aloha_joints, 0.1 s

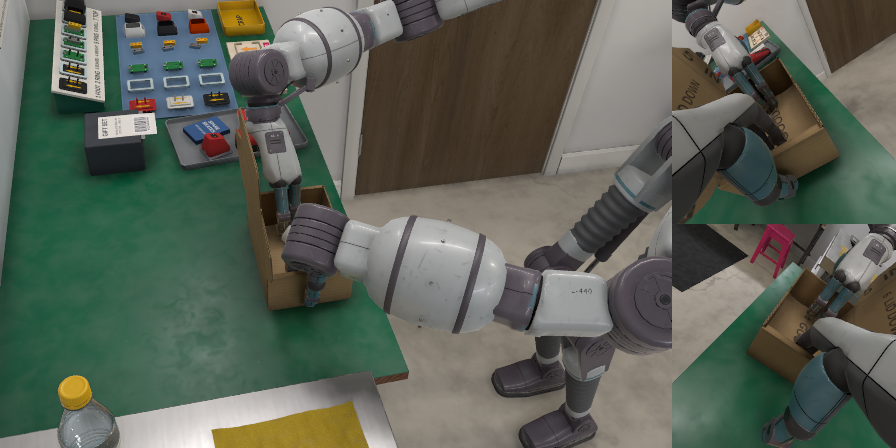R joints 73 29 -54 77 80 -79 -58, 759 -105 830, 0 -12 -99, -3 99 -12, 104, tips 21 3 153, 30 130 153, 6 124 153. L joints 74 34 -56 76 90 -73 -61, 762 125 833, 0 0 -100, -1 100 0, 34, tips 21 -32 153, 29 -88 155, 5 -86 155. Torso joints 492. Base. Camera 980 914 1731, -23 -70 -68, -96 26 6
[1.286, 0.589, -0.981, 1.330, 1.565, -1.265, -1.073, 0.29, 0.021, -0.032, 0.153, 0.029, -0.088, 0.155, 0.005, -0.086, 0.155, 1.273, 0.515, -0.940, 1.342, 1.392, -1.372, -1.011, 0.87, 0.021, 0.003, 0.153, 0.030, 0.130, 0.153, 0.006, 0.124, 0.153, 0.492, 0.000, 0.000, 0.000]

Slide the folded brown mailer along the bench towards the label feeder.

[1.287, 0.588, -0.981, 1.327, 1.565, -1.266, -1.075, 0.27, 0.021, -0.033, 0.152, 0.029, -0.085, 0.155, 0.005, -0.085, 0.155, 1.275, 0.510, -0.948, 1.335, 1.384, -1.376, -1.008, 0.99, 0.021, -0.002, 0.153, 0.030, 0.127, 0.154, 0.005, 0.145, 0.152, 0.491, 0.000, 0.000, 0.000]
